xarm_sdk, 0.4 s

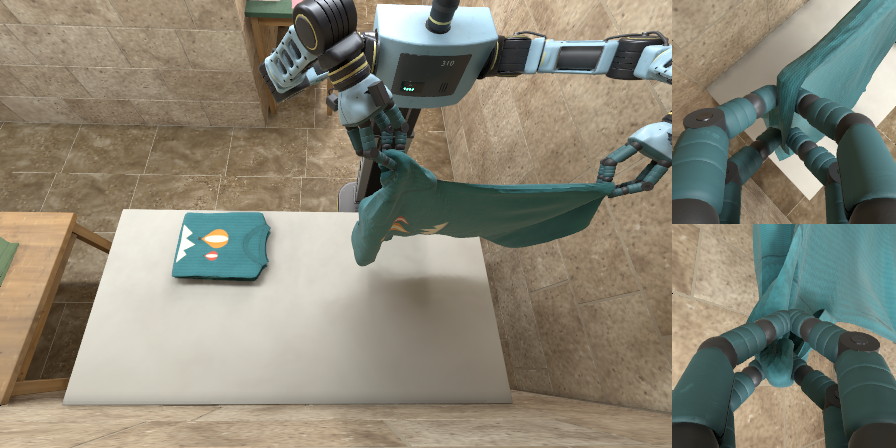R 570 -188 795, 49 50 -71, -71 71 1, 0, tips 19 -1 130, 19 7 133, -19 4 132, -19 -14 132. L 569 275 705, 46 -47 -75, -71 -71 1, 0, tips 19 5 132, 19 -9 132, -19 -8 133, -19 8 133. Base. Camera 887 -294 1226, -40 3 -91, 0 100 3
right.set_servo_cartesian([569.9, -188.2, 794.6, 179.4, 44.5, -135.5])
right.set_gripper_position(0)
right.move_thumb(18.6, -0.5, 130.0)
right.move_index(18.6, 7.4, 132.6)
right.move_middle(-18.6, 3.8, 131.9)
right.move_ring(-18.6, -13.9, 131.7)
left.set_servo_cartesian([568.5, 274.7, 705.1, 179.2, -41.4, -44.5])
left.set_gripper_position(0)
left.move_thumb(18.7, 5.5, 132.0)
left.move_index(18.6, -9.3, 132.2)
left.move_middle(-18.6, -8.2, 132.9)
left.move_ring(-18.6, 7.7, 133.0)
base.move(0.0, 0.0, 0.0)

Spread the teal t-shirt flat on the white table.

right.set_servo_cartesian([508.9, -186.3, 868.3, 180.1, 45.1, -135.0])
right.move_thumb(18.6, 35.8, 95.6)
right.move_index(18.6, -43.0, 71.5)
right.move_middle(-18.6, -45.5, 69.4)
right.move_ring(-18.6, 38.6, 75.9)
left.set_servo_cartesian([509.3, 277.7, 779.1, 180.2, -42.3, -45.2])
left.move_thumb(18.6, -35.4, 95.2)
left.move_index(18.6, 42.4, 71.5)
left.move_middle(-18.6, 42.5, 71.0)
left.move_ring(-18.6, -43.1, 71.1)
base.move(-0.4, 0.0, 0.0)
